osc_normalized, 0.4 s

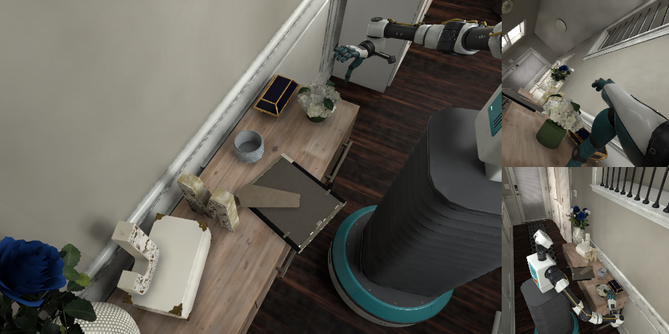R 404 -407 900, 49 75 -43, 24 36 90, 96, tips 15 -36 106, 21 130 107, 4 130 109, -13 131 104, -30 123 85. Base. Camera 456 569 1798, 17 -49 -86, -97 -24 -6

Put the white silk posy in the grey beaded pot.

[-0.024, 0.041, 0.030, -0.013, -0.005, 0.001, -1.00, 0.000, 0.000, 0.000, 0.000, 0.000, 0.000, 0.000, 0.000, 0.000, 0.000, 0.000, 0.000, 0.000, 0.000, 0.000, -0.006, 0.013, 0.000]
